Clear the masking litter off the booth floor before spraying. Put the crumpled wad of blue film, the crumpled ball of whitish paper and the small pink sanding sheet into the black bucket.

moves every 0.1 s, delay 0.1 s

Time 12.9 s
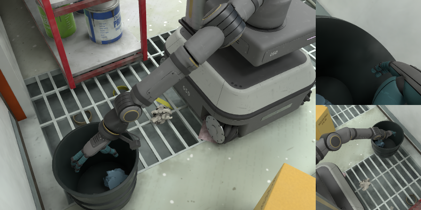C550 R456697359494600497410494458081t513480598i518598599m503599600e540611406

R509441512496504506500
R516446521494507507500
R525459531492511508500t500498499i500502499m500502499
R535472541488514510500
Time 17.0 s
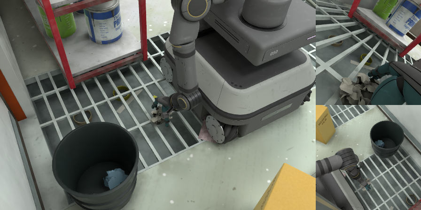C550 R503731429483598493452498588081t513487602i518587605m503588605e522610431

Rt500505502i500494500m500495500
Ri500494500m500494500
Rt500505501i500494500m500495500
Rt500507500i500494500m500495500
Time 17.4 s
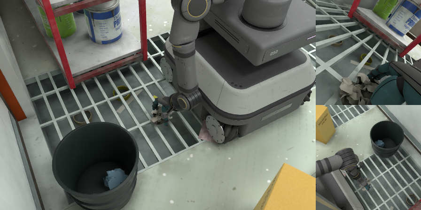C550 R503731429483598492452498588075t513492604i518579605m504581605e522610431

Ri500494500m500495500
Rt500504500i500494500m500495500
Rt500505500i500494500m500495500
Rt500501500i500499500m500495500
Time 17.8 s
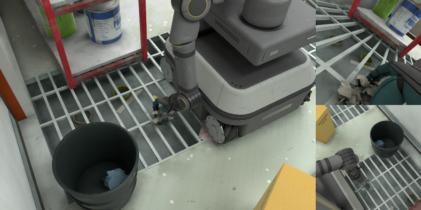C550 R503731429483598492452498588064t513498604i518573605m504576605e522610431

Rt500505500i500498500m500499500
Rt500511501i500494500m500499500
Rt500517501i500491500m500497500
Ri500491500m500496500
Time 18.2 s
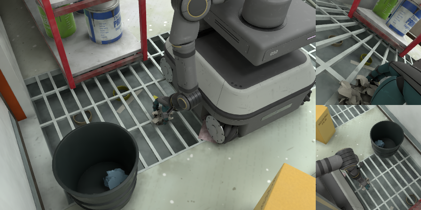C550 R503731429483598492452498588061t513500604i518572605m504575605e522610431

Rt500516500i499490499m500494499
Rt500515500
Rm500495500
Ri500491500
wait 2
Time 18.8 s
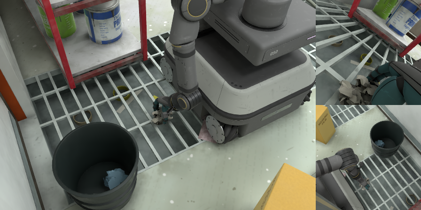C550 R503731429483598492452498588056t513503605i518570605m504573605e522610431

R500494500
R500487500t501515499i500490499m500495499
R500477500
R500468499
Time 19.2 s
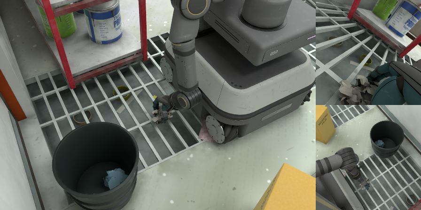C550 R503728429483598492452498588054t513504605i518569605m504572605e522609431

R497457496500497502500
R493449491501493505500e499454502
R485443482501485509500
R477441472502478514500
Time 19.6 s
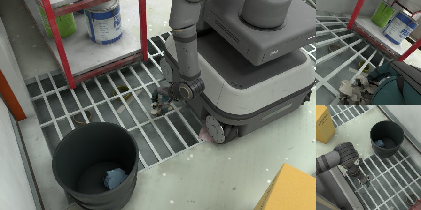C550 R501714428480598492448497585052t513505604i518568605m504571605e521596431

R471439464502472516500
R469439459503469517500e516458487
R469439456504468516500t501515500i499489499m500493500e516459492
R470440454504469514500e517461496
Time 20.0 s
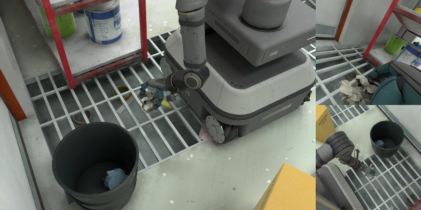C550 R493696418468594486429486569051t513506604i518568605m504571605e525581427

R469443451506469511500e518463498
R468446448507470509500
R466451445509471506500
R465457441511473504500
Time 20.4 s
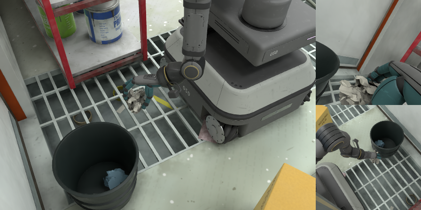C550 R481675399462590479411470534049t513506605i517566605m503569605e531569426

R462466437513474500500
R460475433516476498500e507502487
R458488432517478494500e501518480
R459501434518481492500e496534475
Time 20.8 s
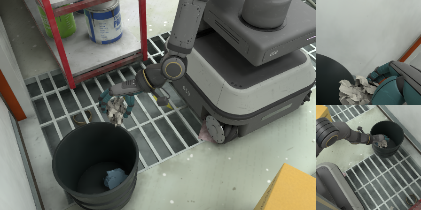C550 R469664378467593483406467502048t513506605i517566605m503568605e536564423

R466520444515484490500
R474537457512488489500
R484552475507493488500
R491560488504497489500
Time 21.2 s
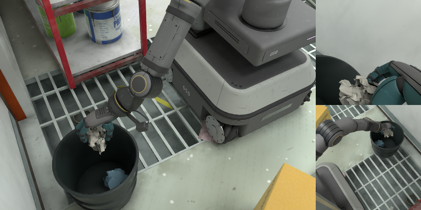C550 R458671360480598495404480480048t513506605i517566605m503568605e533577416

R496562498502499490500t500514498m500497499
R498559501501500492500
R499552502501501494500
R500543502500501497500t500510499i500493499
